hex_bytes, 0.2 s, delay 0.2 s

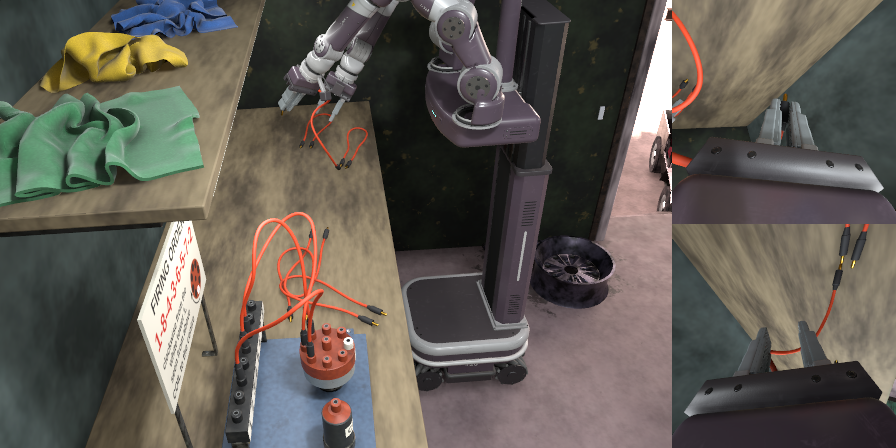R -82 796 1707, -52 84 -12, 85 50 -19, 40. L -188 706 1585, -62 77 16, -71 -45 -54, 14. Base. Camera 1831, -3 58 81, 100 6 0

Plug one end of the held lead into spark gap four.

9118058A56D870A8EC9297E9808800800800800FFF800800800
